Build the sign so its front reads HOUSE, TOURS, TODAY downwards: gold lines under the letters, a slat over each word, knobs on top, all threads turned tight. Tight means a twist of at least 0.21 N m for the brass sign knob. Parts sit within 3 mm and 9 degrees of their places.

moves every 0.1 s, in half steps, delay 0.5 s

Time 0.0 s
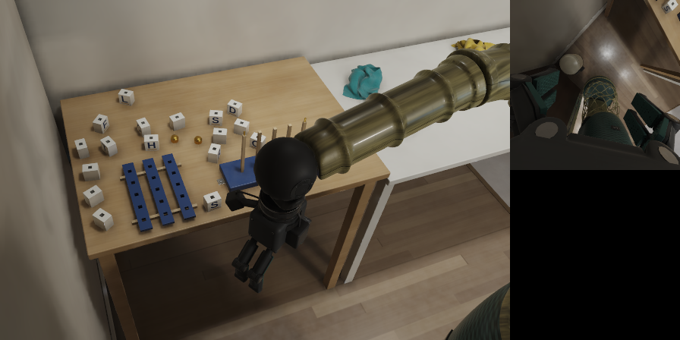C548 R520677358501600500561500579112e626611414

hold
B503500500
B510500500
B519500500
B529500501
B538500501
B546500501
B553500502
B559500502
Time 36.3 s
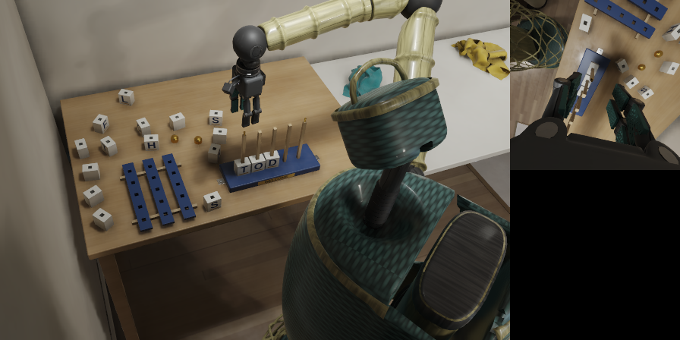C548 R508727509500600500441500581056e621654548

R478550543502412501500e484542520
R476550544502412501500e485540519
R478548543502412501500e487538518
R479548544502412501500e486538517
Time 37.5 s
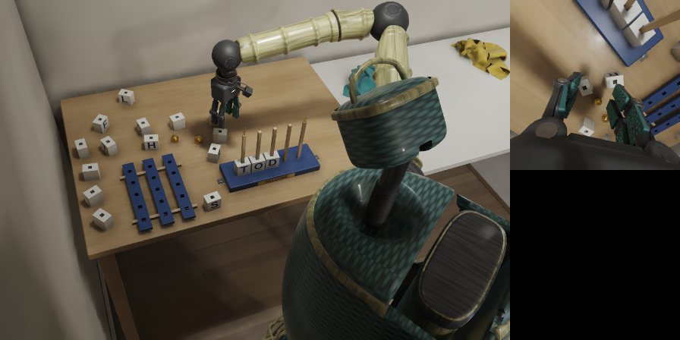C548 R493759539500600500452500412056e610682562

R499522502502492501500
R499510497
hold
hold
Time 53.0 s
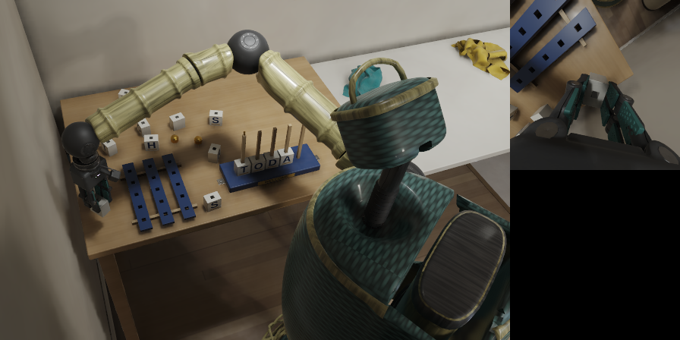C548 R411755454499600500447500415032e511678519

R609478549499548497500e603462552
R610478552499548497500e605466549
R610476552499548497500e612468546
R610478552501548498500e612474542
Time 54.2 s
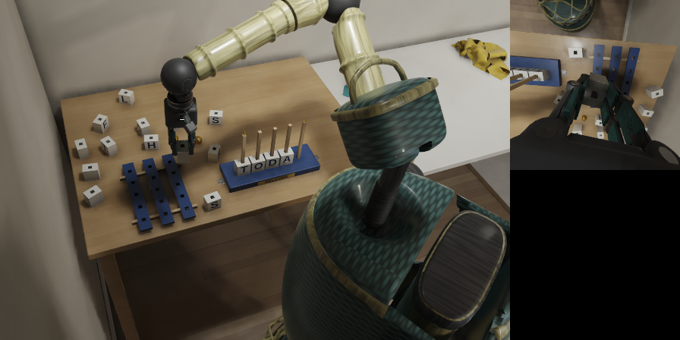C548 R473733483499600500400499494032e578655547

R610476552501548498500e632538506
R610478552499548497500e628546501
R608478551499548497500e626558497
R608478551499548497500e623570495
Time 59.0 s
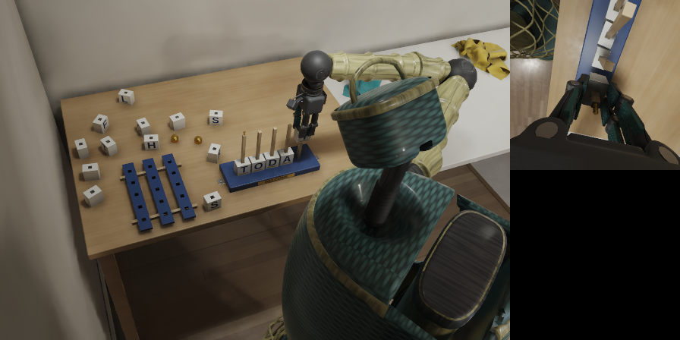C548 R556756523500600500464500593032e673718548

hold
R498498499
hold
hold
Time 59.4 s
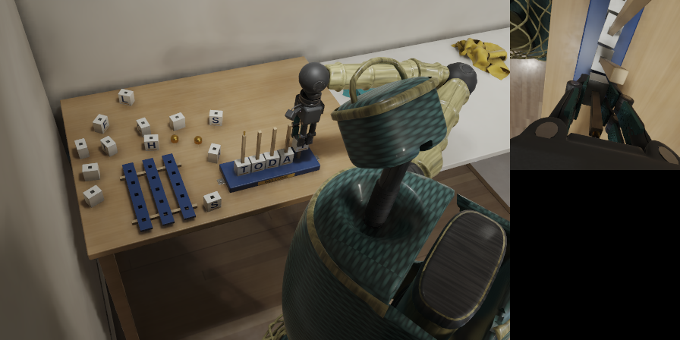C548 R557763523500600500464500593052e674720547

hold
R498486499
R498466499
R500438500
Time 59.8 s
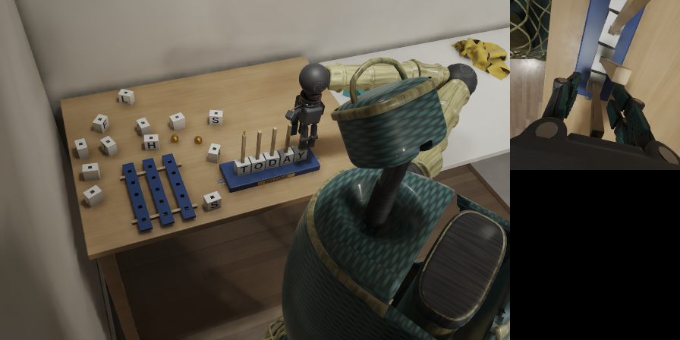C548 R557762523500600500464500593056e673720547

R498414499500502500500
R489406495500506500500
R474414489498512499500
R448436481499524497500
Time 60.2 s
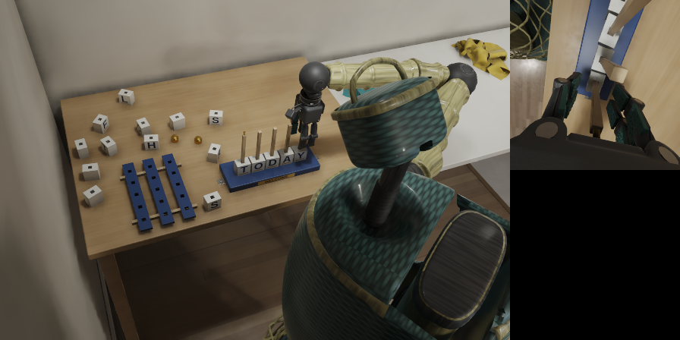C548 R556759523500600500464500593056e673718548

R420462471501536498500
R400482465500544500500
R391492464499548502500e389388513
R388496461499550502500e382396508
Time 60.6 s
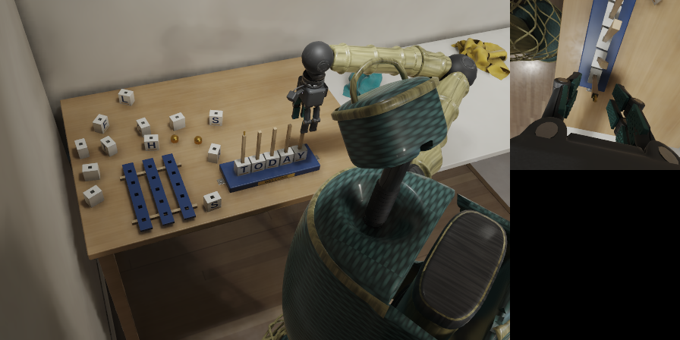C548 R554740522499600500468500595056e668708550

R388498461499552502500e379402499
R386496460499552502500e378410491
R388496461501552503500e377420485
R388496461501552503500e378428479
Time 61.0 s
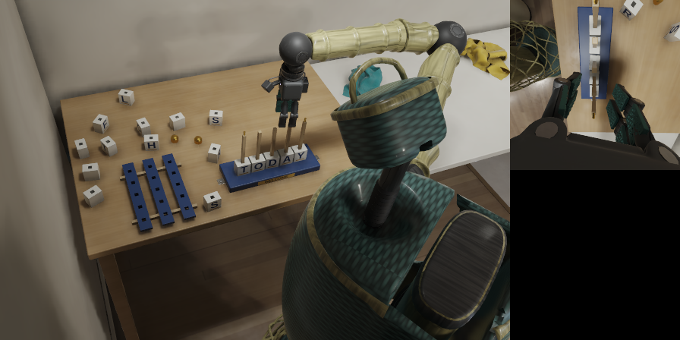C548 R534735515501600500500500600056e647682554

R387498463499552502500e378436472
R385498462498552503500e380444466
R388496461501552503500e385450462
R389496460501552503500e384454456
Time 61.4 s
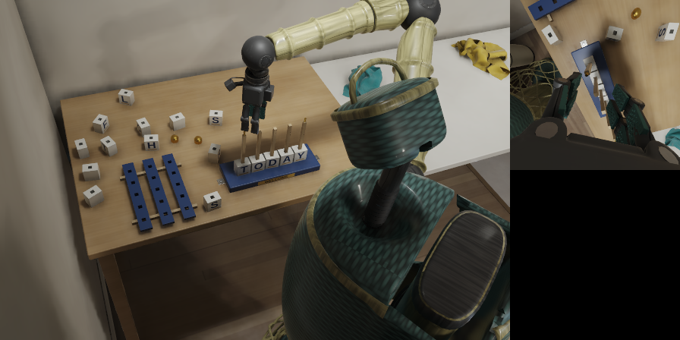C548 R510734507501600500538499592056e620661552

R390500462501550503500e388462454
R401510468499544502500e400474458
R417524472499538502500e415488465
R444554483501526503500e432504479
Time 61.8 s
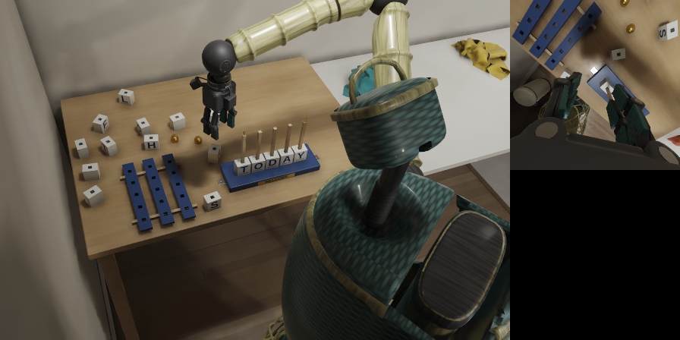C548 R485733498501600500571499571056e592647544

R467584492501516503500e447520495
R485604497e455532508
R496614499e459538513
R502610501e462538513
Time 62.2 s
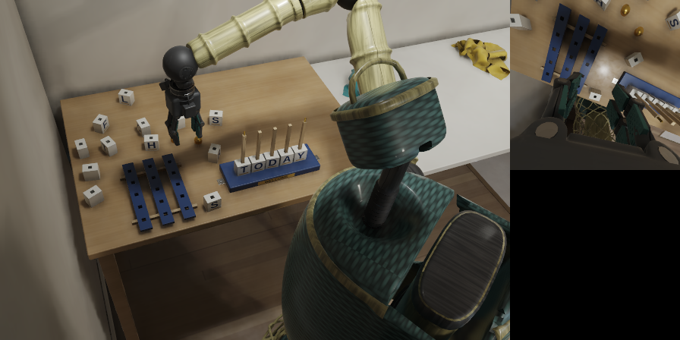C548 R464735491501600500590499543056e569641534

R502596501e466534510
R500576500e471530507
R500558500e478524504
R501540498
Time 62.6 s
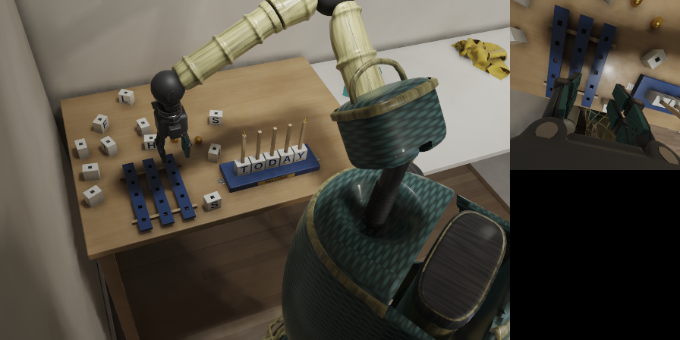C548 R459757490501600500593499536056e558647535

R500522500
hold
R501502498
hold
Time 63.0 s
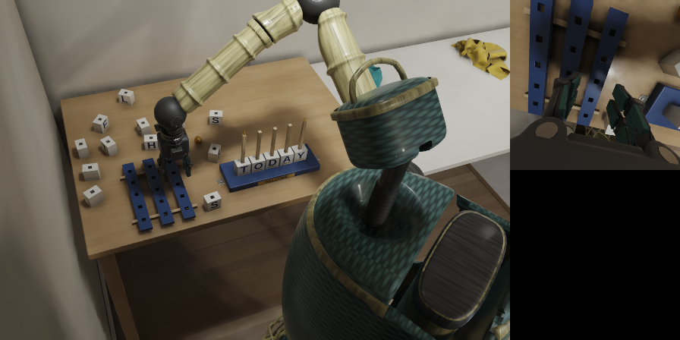C548 R459775490500600500593500536056e551654536

R500500500
hold
hold
R502510501
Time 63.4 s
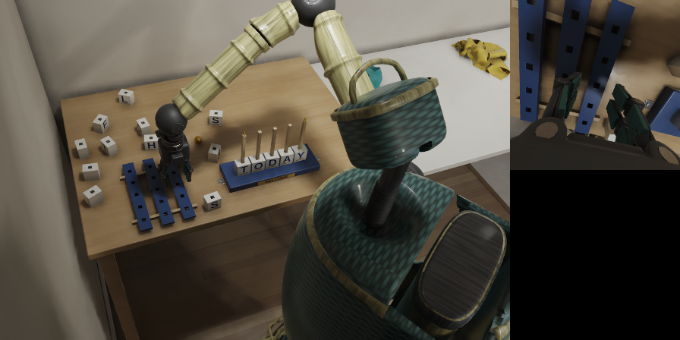C548 R459778490500600500593500536056e550655536

R505522503
R505532503e493516507
R502536501e488520506
R500528500
R498516499
R501508498
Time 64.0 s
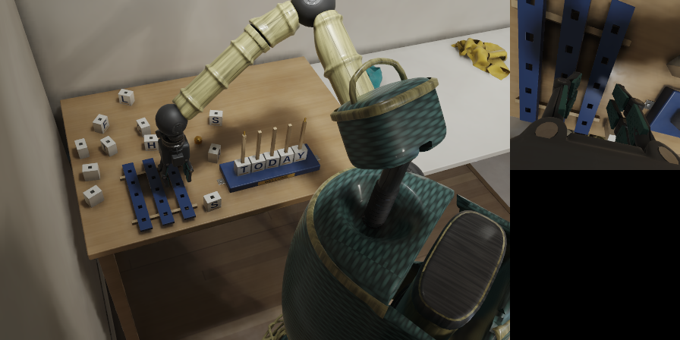C548 R460780490500600500593500536056e549656536

hold
R500500500
R498498499500500500469
hold
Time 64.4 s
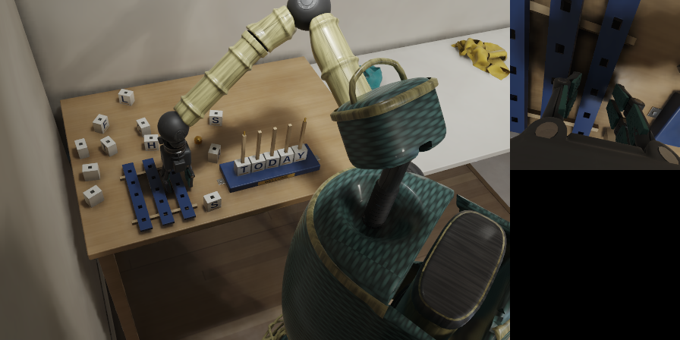C548 R460786490500600500593500537056e547659537

R500500500
hold
hold
hold
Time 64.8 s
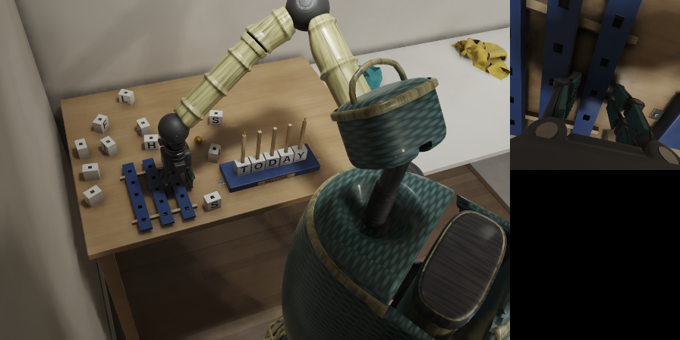C548 R460787490500600500593500537056e546659537

hold
hold
R500502500
hold
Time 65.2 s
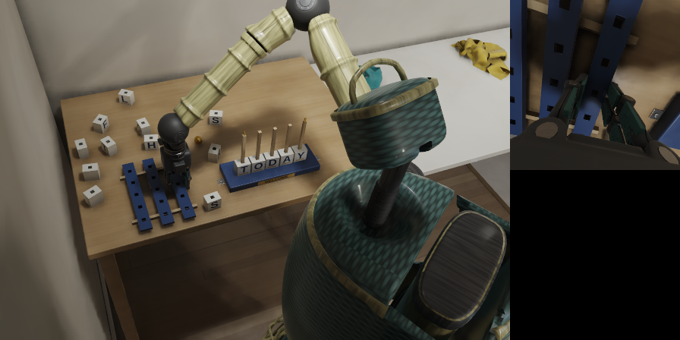C548 R460786490500600500593500537036e546659537

hold
R500488500
R500468500
R501434498e530474502
R501406498e543466501
R500386500e548456494
R500380500e548454490
R501378498e547456489
R503380499e546462490
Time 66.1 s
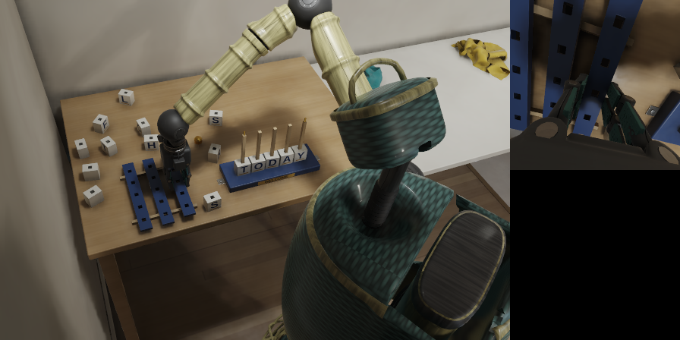C548 R460779490500600500593500536036e550656537

R514396505500492500500e551472497
R534418511500478500500e559484507
R562448519500462500500e575504528
R588474527501448498500e591522544
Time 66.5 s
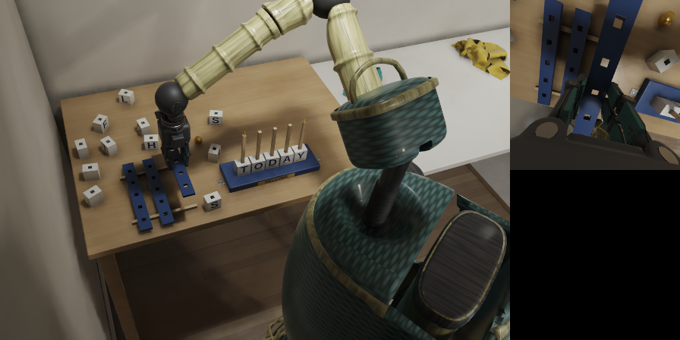C548 R460753490500600500593500537036e561646535

R602492532499438497500e602536549
R607498535499434497500e611546548
R608500534501434498500e615552545
R606498532501434498500e614556540
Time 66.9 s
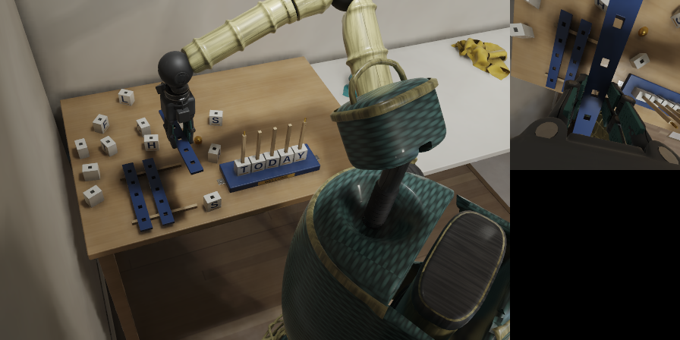C548 R468735493499600500586500551036e575643537

R608498534501434498500e616562532
R608500534499434497500e618568526
R606500533501434498500e616572519
R600500531501438498500e609576515
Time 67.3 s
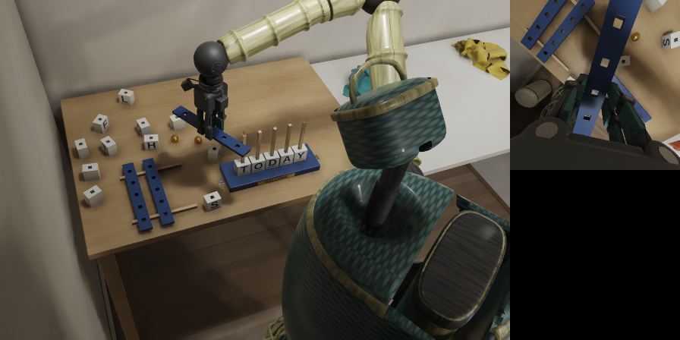C548 R494733501499600500546500589036e599652548

R588500527501446498500
R573500524501454498500
R553508518502466497500
R535516510502478497500
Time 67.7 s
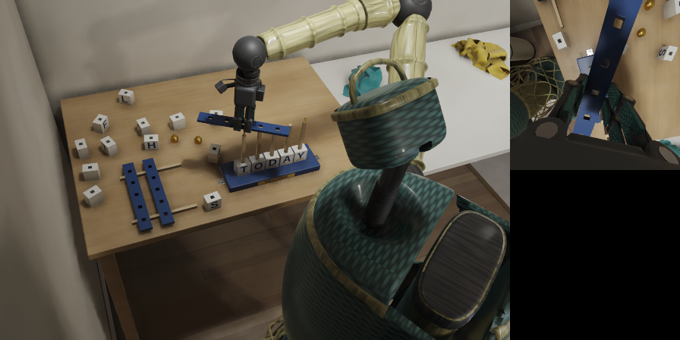C548 R515733508499600500504500600036e626667554

R517518504499488497500
R504518501
hold
R498504499
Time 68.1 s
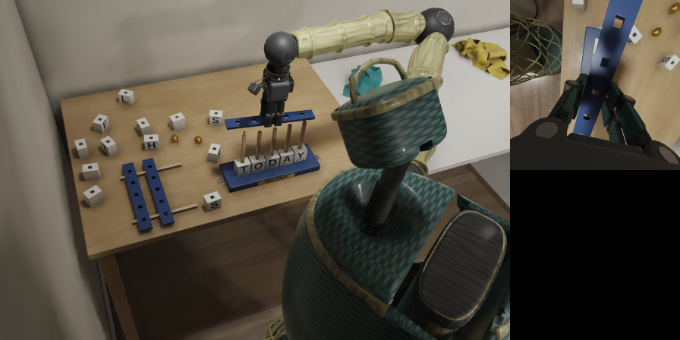C548 R531733513499600500470500595036e644681555

hold
hold
hold
hold
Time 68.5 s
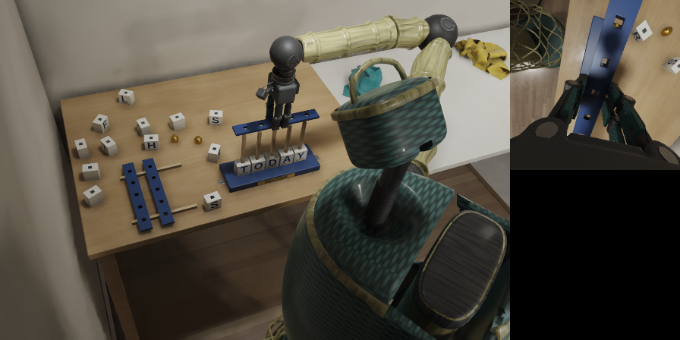C548 R534737514500600500465500594036e646684555

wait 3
R498498499
hold
R499498497
hold
hold
R497508501
R496520502502498501500
R497524501
R500522500
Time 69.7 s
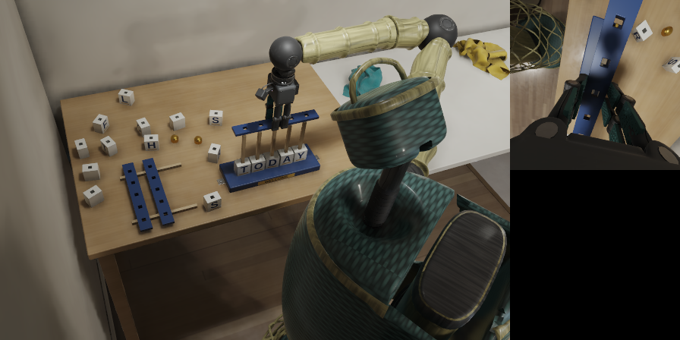C548 R533737514500600500465500594036e646684555

R500520500
R498514499
R498506499
hold
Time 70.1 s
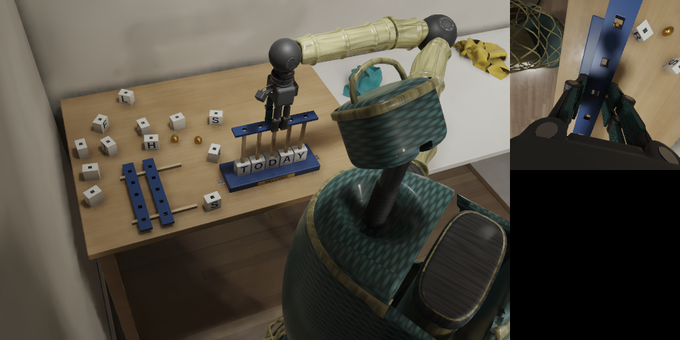C548 R533740514500600500464500593036e646685555

hold
R498516499
R498536499
R500560500e497526508
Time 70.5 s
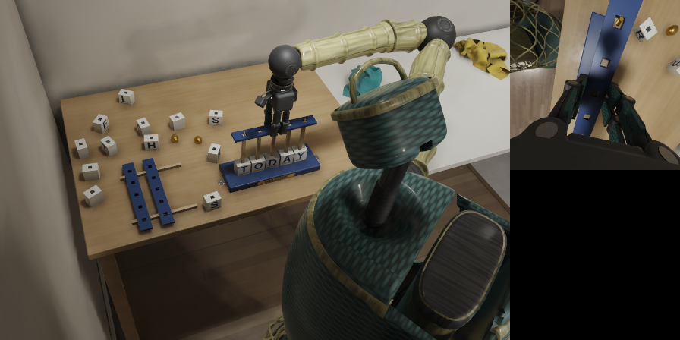C548 R533744514500600500464500593036e646686555

R500576500e493532510
R500574500
R498558499
R498540499
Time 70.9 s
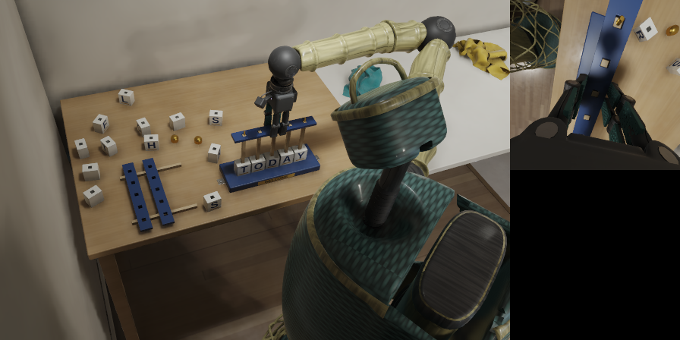C548 R533746514500600500464500593036e646687556

R498524499500500500518
hold
R501502498
hold
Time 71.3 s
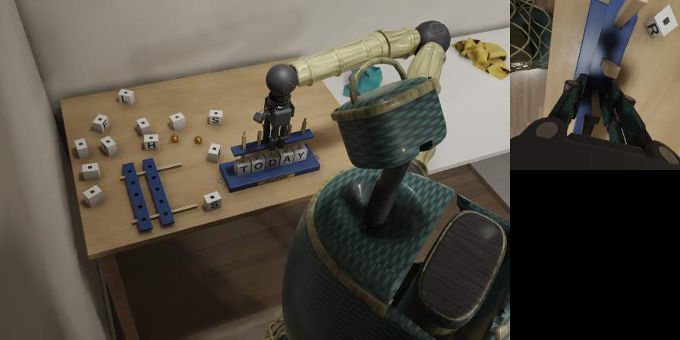C548 R533762514500600500464500593036e644692558

hold
hold
R498484499
R498464499
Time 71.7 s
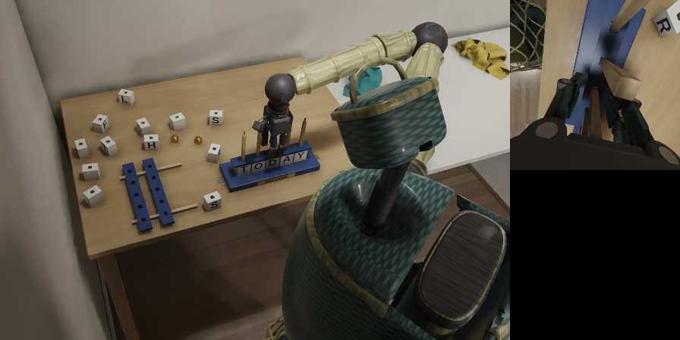C548 R533766514500600500464500593054e644693558

R498434499
R498408499
R499394497e507474490
R496394499500496500503
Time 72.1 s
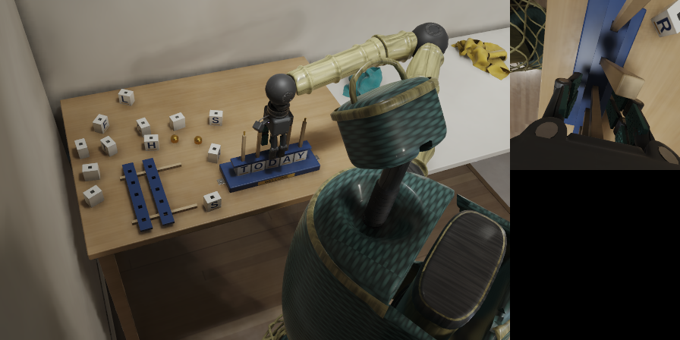C548 R533766514500600500464500593054e644692558

R481418504498488499500
R458442508498476499500
R430480513501458498500
R409508519501444498500
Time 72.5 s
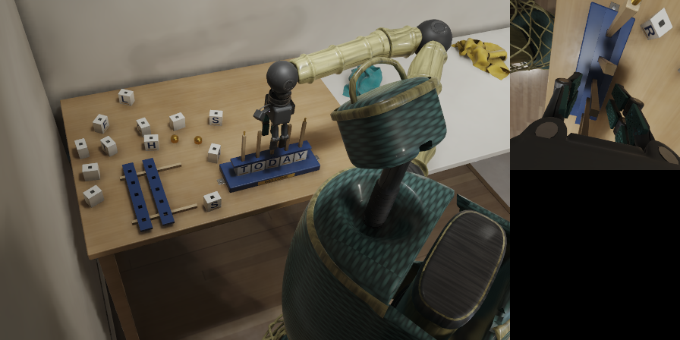C548 R533750514500600500464500593054e646687556

R396526523500438500500e404476516
R391532524501436503500e397488516
R392534522502434501500e396492513
R396538523502436501500e399498508
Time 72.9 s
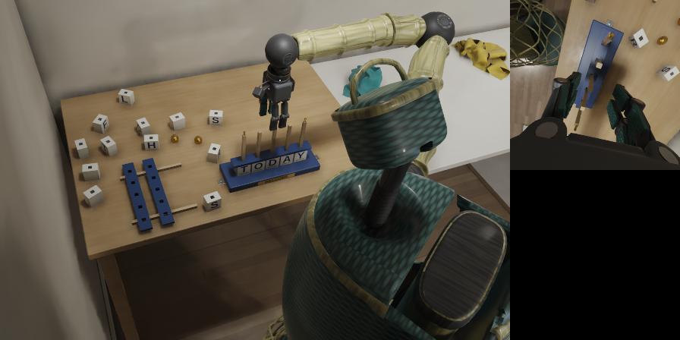C548 R524734516500600500447500585057e638678556

R413556517501446503500e414514508
R435574513501460503500e436524512
R464588509501478503500e458532512
R488594504501492503500e478536511
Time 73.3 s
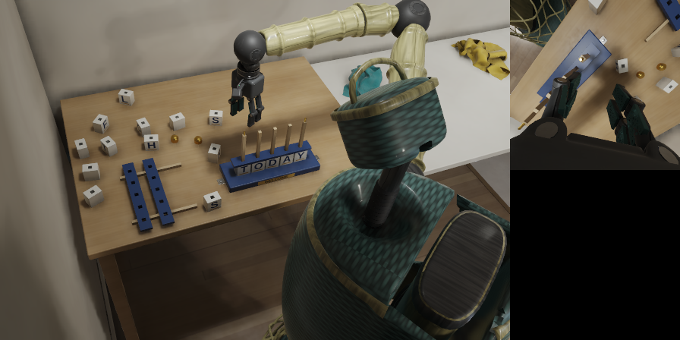C548 R504739520501600500417501556057e615674558

R498584499e490532510
R501566498e492526509
R501542498
R501526498
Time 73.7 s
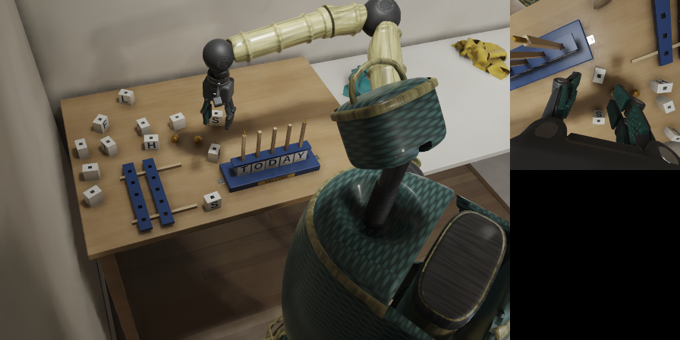C548 R487752524501600500403501522057e599678560

R501512498
hold
hold
R500510500
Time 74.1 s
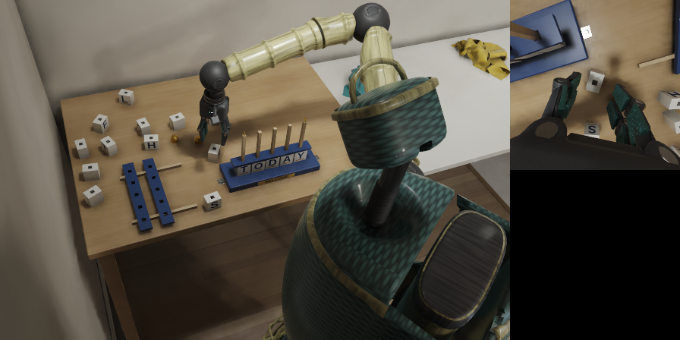C548 R486769524500600500402500521057e597683562

R500524500
R499536502
R501538503e491518503
R502530501e495516504
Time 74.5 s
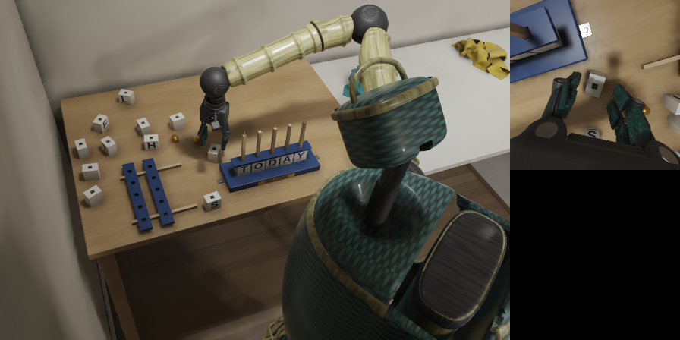C548 R486771524500600500402500521057e597684562

R500520500e496512502
hold
hold
R501498498500500500464
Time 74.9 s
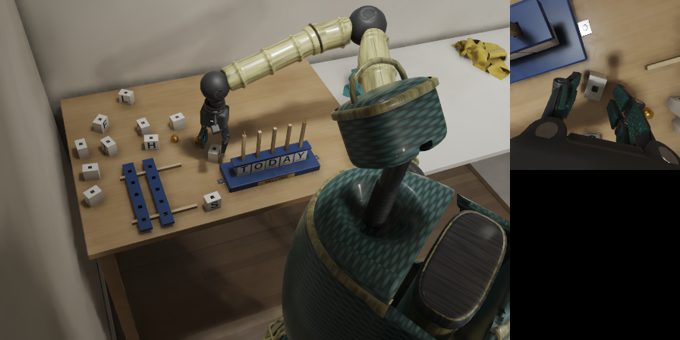C548 R486778525500600500402500521057e595686563

R501500498
hold
hold
hold
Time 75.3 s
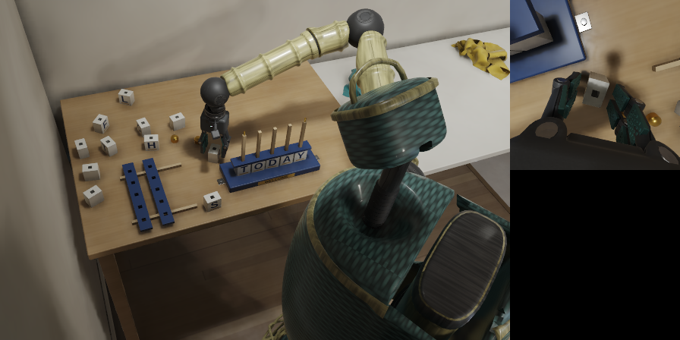C548 R486781525500600500402500521057e595688563

hold
hold
hold
R500486500
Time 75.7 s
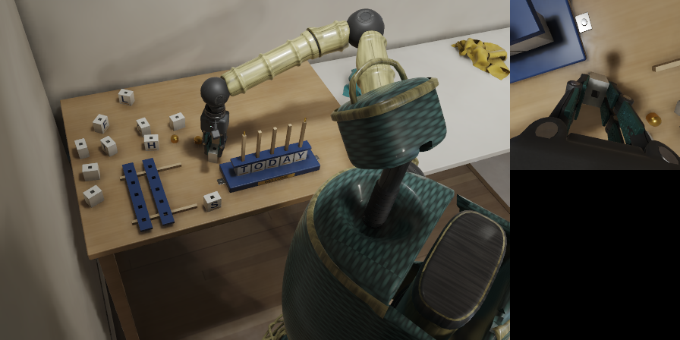C548 R487781525500600500402500521032e595688563

R500466500
R498438499
R499412497e516470491
R499392497e517466490
R503384499e519460486
R516388499501506498500e529460486
R535400495501518498500e542468488
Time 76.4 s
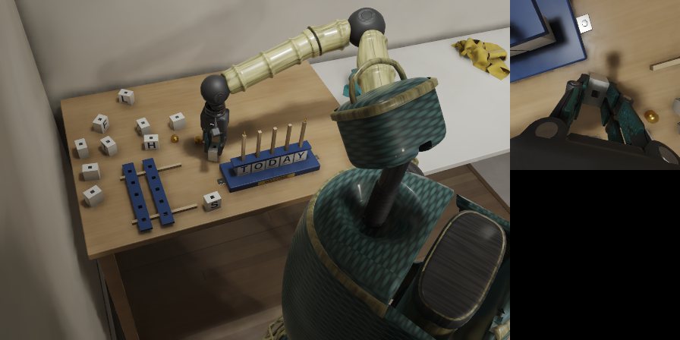C548 R487776525500600500402500521032e597684562

R563422490500532500500
R588446488498544499500
R604458490498550499500
R608464488498552499500e606520491
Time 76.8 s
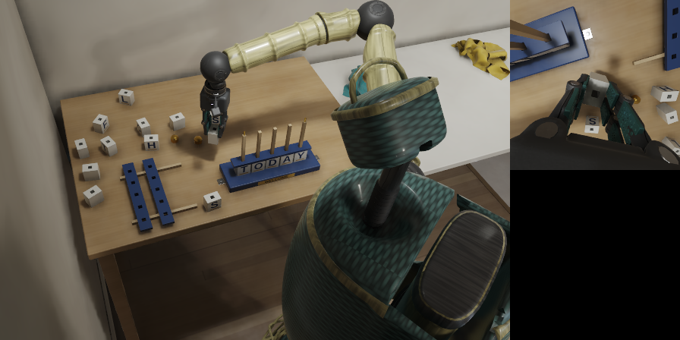C548 R487752525500600500402500521032e602676560

R610466486499554497500e604530490
R610466486499554497500e600536486
R604468487499552497500
R596470489498548496500
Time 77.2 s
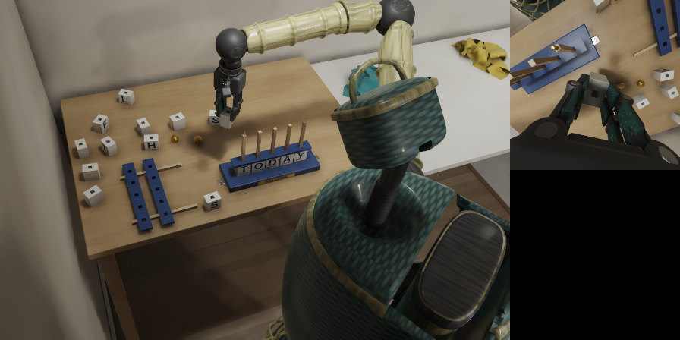C548 R503736523499600500412499547032e622674558

R580480490498540496500
R563492490499532497500
R542514492499522497500
R522534496500512500500
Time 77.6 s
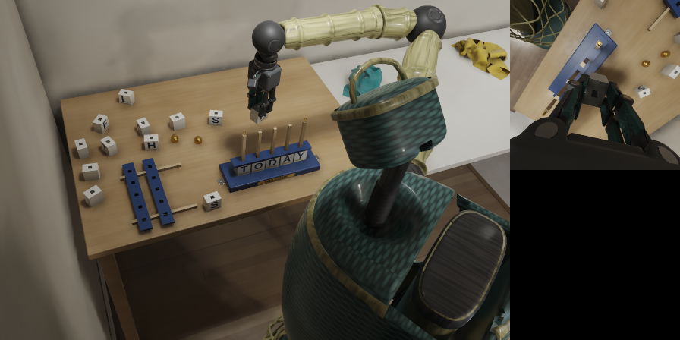C548 R527728520499600501437499578032e645682555

R508534498500506500500
R503522499
R501510498
R499502497
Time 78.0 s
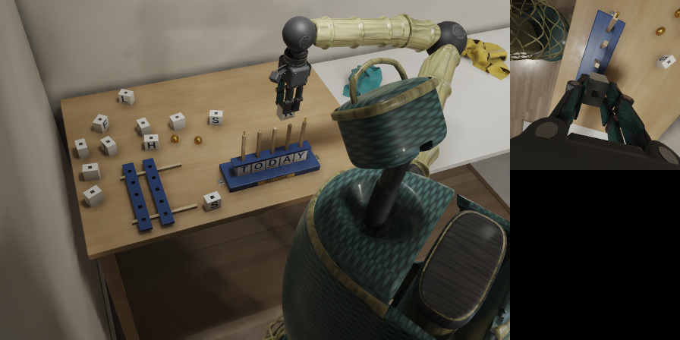C548 R543725518499600500461500592032e657691552

hold
hold
hold
hold
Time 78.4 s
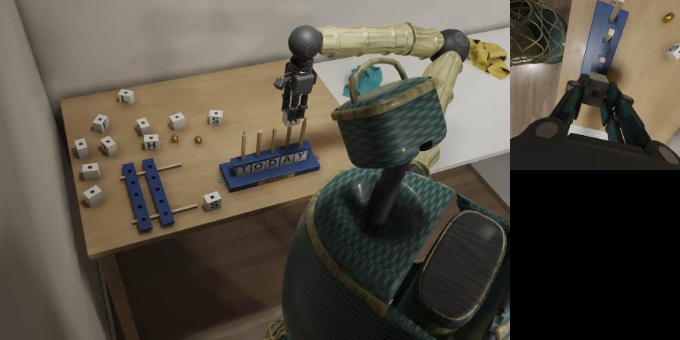C548 R545731518500600500464500593032e659694552

hold
R499506502500498500500
R501512503
R499514502
R500514500
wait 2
